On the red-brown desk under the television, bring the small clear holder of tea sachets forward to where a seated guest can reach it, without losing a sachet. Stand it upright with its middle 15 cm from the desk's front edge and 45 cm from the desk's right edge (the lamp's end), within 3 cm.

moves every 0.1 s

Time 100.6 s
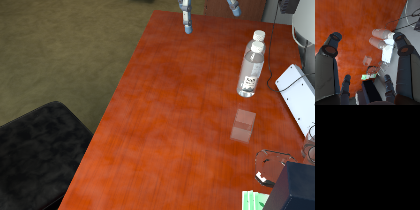C544 R536594436536593504570476433150t500414647i586500647m500586647r414500647e451560428

hold
R502503495499499500500t500504500i496500500m500496500r504500500
R506507486498498500500t500507500i493500500m500493500r507500500
R510511476496496500500t500510500i490500500m500490500r510500500
R514515468494494501500t500510500i490500500m500490500r510500500
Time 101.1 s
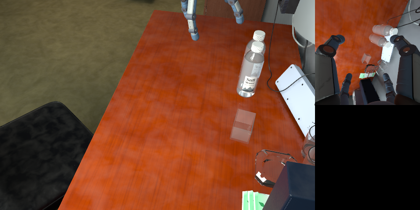C544 R539598429536593502573473437137t500423647i576500647m500576647r424500647e452560427

R517519461492493501500t500509500i490500500m500490500r510500500
R519521457492492501500t500506500i490500500m500490500r510500500
R518522455492491502500t500505500i491500500m500491500r509500500
R519521454492491501500t500505500i496500500m500496500r504500500
R518520455493491501500t500502500i500500499m500500499r500500499
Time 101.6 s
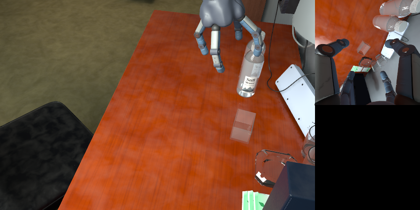C544 R549609406533594494583468454115t500434647i565500647m500565647r435500647e461557421

R516519460494491501500t500503501i489500500m500489500r511500500
R514515467495492500500t500498500i499500500m500499500r501500500
R510511475496494500500t500501499i500500499
R506507486497497500500t500504499i497500500m500497500r503500500
Rt500503500i502500500m500501500r499500500
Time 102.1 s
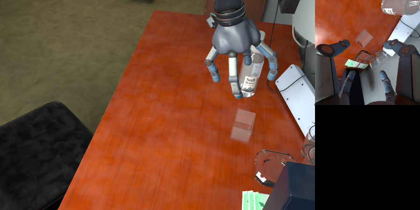C544 R554616392533594491587466465108t500436647i560500646m500560647r440500647e469553415

Ri502500500
R500499500500500500500
hold
hold
R500500500
R500503500
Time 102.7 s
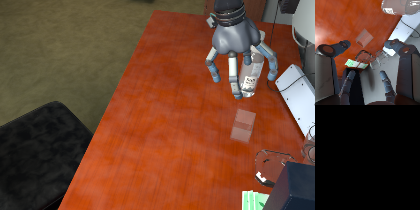C544 R554615392533594491587466465110t500437647i563500646m500562647r438500647e469553415

R500509500e500509500
R500516500e500518500
R499523500e500523500
R500527500e500522500
R500526500e501521500
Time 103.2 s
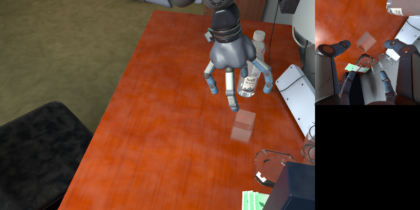C544 R554627392533594491587466465110t500437647i563500646m500562647r438500647e469561415

R500522500e500521500
R500520500e500521500
R500520500e500521500
R500518500e500521500
R500513500e500520500
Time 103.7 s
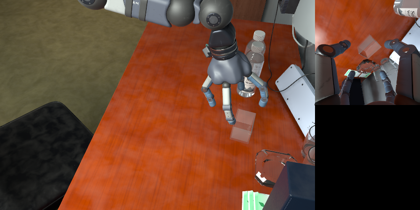C544 R554637392533594491587466465110t500437647i563500646m500562647r438500647e469572415

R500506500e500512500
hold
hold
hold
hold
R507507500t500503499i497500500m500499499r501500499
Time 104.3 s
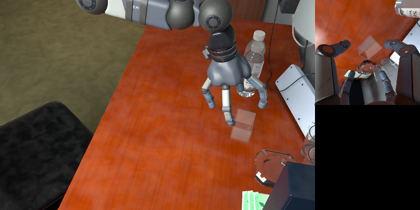C544 R554638392533594491587466465110t500437647i563500646m500562647r438500647e469575415

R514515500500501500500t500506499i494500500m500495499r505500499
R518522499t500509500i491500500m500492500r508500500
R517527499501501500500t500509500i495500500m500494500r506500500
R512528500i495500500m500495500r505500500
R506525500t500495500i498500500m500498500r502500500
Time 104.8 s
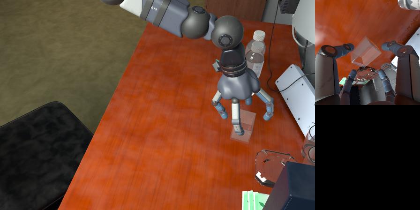C544 R562649392533594492587466464091t500448646i555500646m500555646r445500646e481568413

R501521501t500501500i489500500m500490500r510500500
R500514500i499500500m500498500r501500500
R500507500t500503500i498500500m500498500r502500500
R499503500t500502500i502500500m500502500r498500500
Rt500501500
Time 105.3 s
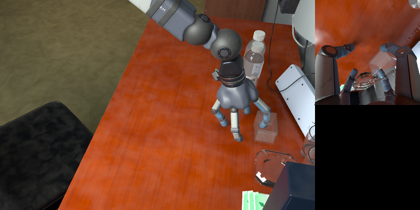C544 R563656392533594492587466464087t500448647i551500646m500551646r449500646e486563412

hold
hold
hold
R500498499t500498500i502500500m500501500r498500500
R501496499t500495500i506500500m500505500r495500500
